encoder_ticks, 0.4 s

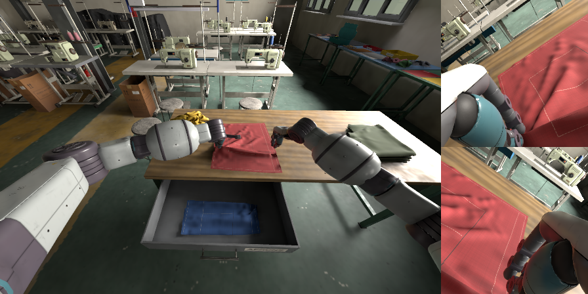R joints 59 50 -46 98 35 -61 40, 793 -315 879, 8 0 -100, 100 0 8, 0, tips 20 52 152, 31 65 155, 5 63 154. L joints 86 29 -84 96 27 -72 75, 794 4 881, 10 1 -100, -100 -1 -10, 0, tips 19 -49 153, 29 -63 155, 3 -60 154. Torso joints 501. Base. Head 0 45. Camera 183 0 1472, 71 0 -71, 0 -100 0
2721,2614,1530,3164,2443,1351,2504,0,20,52,152,31,65,155,5,63,154,3026,2377,1091,3136,2359,1228,2904,0,19,-49,153,29,-63,155,3,-60,154,501,0,0,2048,2048,2560

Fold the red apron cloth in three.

2723,2611,1527,3158,2451,1344,2499,21,21,32,153,31,85,157,6,81,155,3025,2377,1091,3135,2359,1228,2904,0,27,-86,135,29,-38,142,7,-49,147,501,0,0,2048,2048,2560
